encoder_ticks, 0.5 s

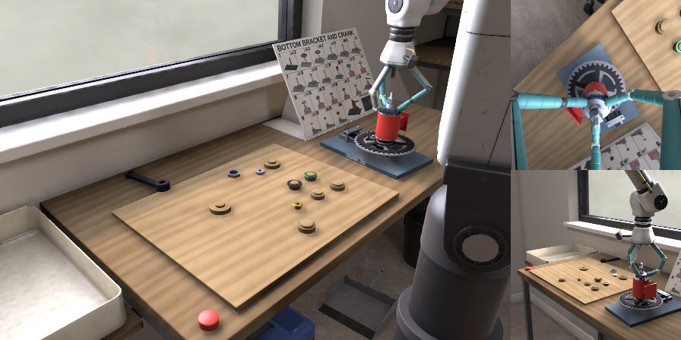R joints 32 114 -90 91 -57 38 141, 157 -696 117, 0 0 -100, 100 -2 0, 32, tips 0 -22 166, 19 11 167, -20 11 167. Torso joints 501. Base. Camera 72 459 532, 33 -82 -46, -93 -38 0
2411,3350,1019,3080,1400,2483,3655,32,0,-22,166,19,11,167,-20,11,167,501,0,0,2048

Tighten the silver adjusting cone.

2361,3354,1042,3086,1435,2462,3846,17,0,-13,162,8,4,160,-9,6,161,501,0,0,2048
